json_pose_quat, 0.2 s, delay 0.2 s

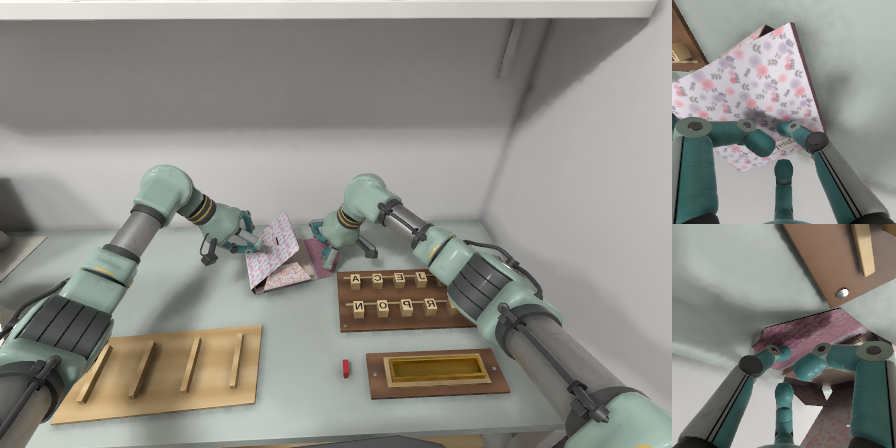R 696 -40 16, 30 34 -89, -35 91 23, 10, tips 0 1 146, 17 10 109, -16 10 109. L 677 127 62, 19 -51 -84, -30 78 -54, 9, tips 0 0 147, 16 -9 109, -16 -10 108. Base. Camera 111 -8 565, 78 -8 -62, -10 -100 0
{"right": {"position": [0.696, -0.040, 0.016], "rotation": [0.179, -0.156, 0.960, 0.146], "gripper": 0.010, "thumb": [0.000, 0.001, 0.146], "index": [0.017, 0.010, 0.109], "middle": [-0.016, 0.010, 0.109]}, "left": {"position": [0.677, 0.127, 0.062], "rotation": [0.050, -0.176, 0.943, -0.278], "gripper": 0.009, "thumb": [0.000, 0.000, 0.147], "index": [0.016, -0.009, 0.109], "middle": [-0.016, -0.010, 0.108]}, "base": [0.000, 0.000, 0.000]}

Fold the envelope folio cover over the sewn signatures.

{"right": {"position": [0.694, -0.040, 0.005], "rotation": [0.173, -0.157, 0.962, 0.143], "gripper": 0.018, "thumb": [0.000, -0.013, 0.152]}, "left": {"position": [0.679, 0.120, 0.049], "rotation": [0.042, -0.127, 0.945, -0.298], "thumb": [0.000, -0.001, 0.147], "middle": [-0.017, -0.010, 0.108]}}
